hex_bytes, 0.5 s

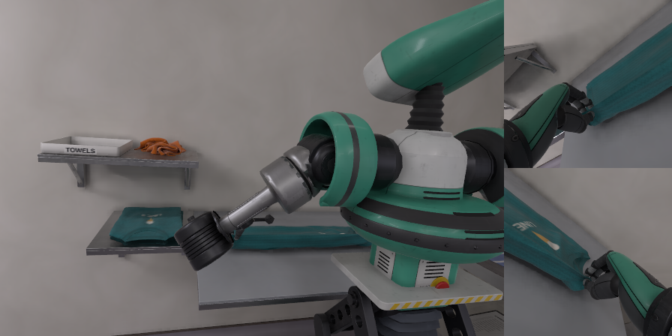R 584 474 1136, -8 95 31, -21 -32 93, 0, tips 15 48 121, 20 59 126, 3 57 125, -13 52 122, -28 54 109. L -23 474 1008, -7 94 32, 21 33 -92, 0, tips 18 -45 121, 24 -60 126, 3 -58 125, -13 -52 122, -28 -55 109. Base. Camera 1354, 2 19 98, 100 -9 0

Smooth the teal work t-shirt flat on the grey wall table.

7FB60588B7E17FC7FDFFF8008008008008008008008008008008008008008008007FE9F988481F807800FFF800800800800800800800800800800800800800800800800800800
